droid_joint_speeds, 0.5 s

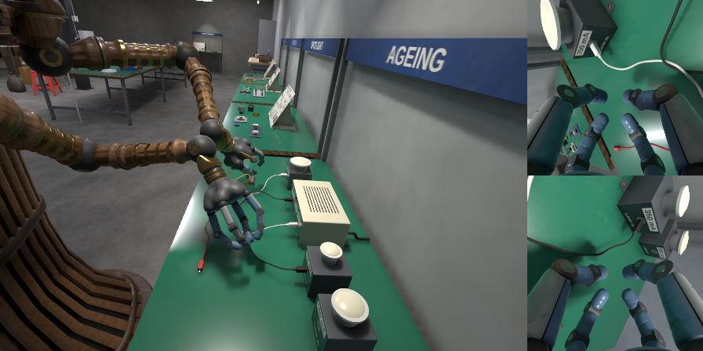R joints -85 51 95 122 104 64 -104, 611 -273 104, 35 -64 -68, -40 -76 51, 37, tips 0 -29 179, 29 0 178, 0 28 178, -28 0 179. L joints 27 93 -119 113 -140 88 -7, 741 155 106, 64 35 -68, -7 -86 -51, 38, tips 0 29 179, 29 0 178, 0 -28 179, -28 0 178. Torso joints 293. Camera 468 -770 586, 29 83 -48, 95 -29 8

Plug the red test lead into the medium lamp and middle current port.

[-0.01, 0.18, -0.04, -0.28, -0.71, 0.47, 1.06, 0.81, 0.000, 0.000, 0.000, 0.000, 0.000, 0.000, 0.000, 0.000, 0.000, 0.000, 0.000, 0.000, 0.26, -0.07, 0.04, -0.04, 0.28, 0.33, 0.39, 0.81, 0.000, 0.000, 0.000, 0.000, 0.000, 0.000, 0.000, 0.000, 0.000, 0.000, 0.000, 0.000, -0.001]
